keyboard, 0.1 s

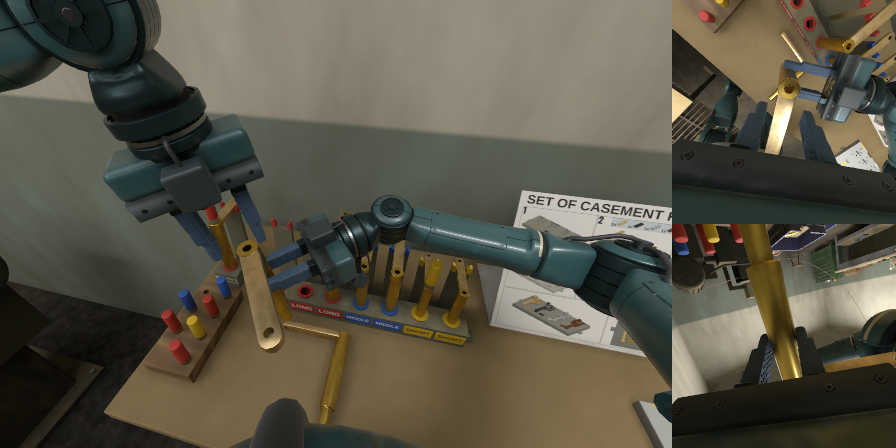R -102 311 258, -90 18 -40, 40 1 -91, 28. L -113 211 229, 16 98 8, 90 -18 39, 40. Base. Camera 571, 0 64 77, 100 0 0

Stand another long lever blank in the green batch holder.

R> x28 L> d2 f8
